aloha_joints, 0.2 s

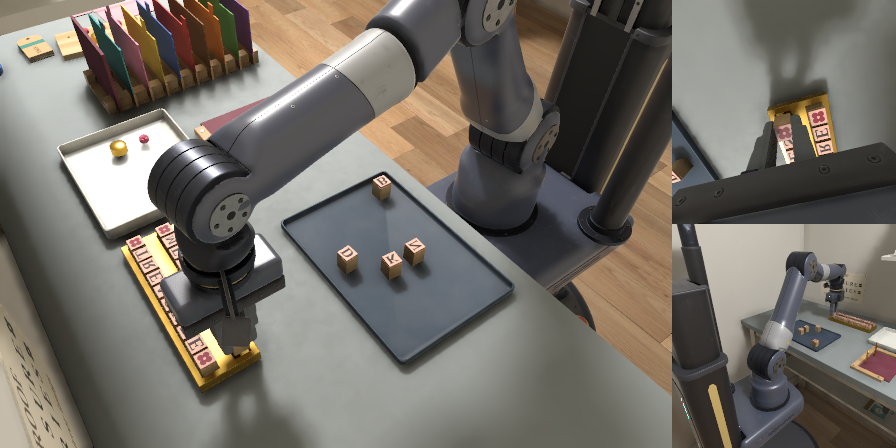R joints -9 41 55 0 84 -81, 602 88 843, 0 0 -100, 100 0 0, 19. Torso joints 284. Base. Camera 706 423 1390, -39 -55 -74, -82 58 0
[-0.161, 0.719, 0.959, -0.001, 1.461, -1.407, 0.17, 0.284, 0.000, 0.000, 0.000]

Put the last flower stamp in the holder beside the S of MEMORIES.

[-0.161, 0.724, 0.983, -0.001, 1.432, -1.407, 0.14, 0.284, 0.000, 0.000, 0.000]
